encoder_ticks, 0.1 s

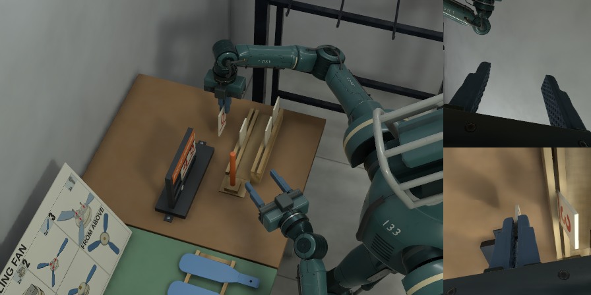R joints 23 81 -7 89 -94 104 122, 382 -538 924, 3 8 -100, -86 51 2, 4. L joints 71 23 -68 127 -151 34 -130, 371 -143 1106, 32 -95 -1, 95 32 -1, 60. Torso joints 315. Base. Camera 647 827 2571, -11 -59 -80, -98 20 -1
2309,2972,1970,3063,976,3237,3437,4,2852,2313,1270,3490,326,2439,567,60,315,0,0,2048

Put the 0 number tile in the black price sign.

2419,2902,1916,3031,914,3282,3431,0,2852,2313,1270,3490,326,2439,566,60,315,0,0,2048
